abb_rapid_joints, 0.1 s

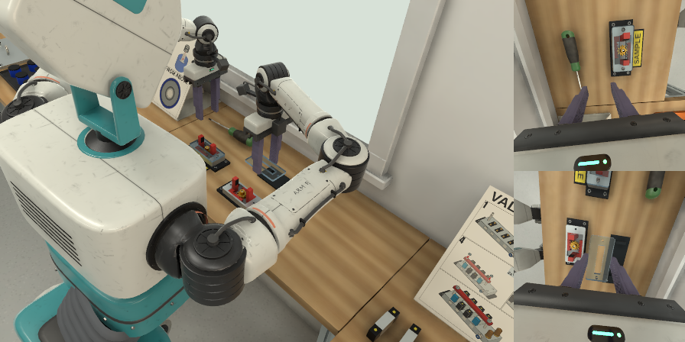R joints 91 8 -87 75 -90 93 -17, 496 6 98, 1 0 -100, 99 -11 1, 51. L joints 104 39 -111 71 -76 82 116, 567 294 94, 0 0 -100, -100 4 0, 52. Torso joints 311. Base. Camera -213 -504 844, 60 45 -66, 64 -77 6
T_ROB_R: MoveAbsJ [91.0,7.6,-87.5,74.7,-90.1,92.7,-16.6], vmax, fine, tool0;
T_ROB_R: g_MoveTo 50.7;
T_ROB_L: MoveAbsJ [103.8,39.1,-111.1,70.9,-75.6,81.9,116.4], vmax, fine, tool0;
T_ROB_L: g_MoveTo 52.4;
Set_torso [310.9];
Set_base [0.0,0.0,0.0];

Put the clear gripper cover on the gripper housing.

T_ROB_R: MoveAbsJ [89.9,9.1,-87.7,86.1,-90.0,92.3,-6.7], vmax, fine, tool0;
T_ROB_R: g_MoveTo 40.7;
Set_base [-0.1,0.0,0.0];
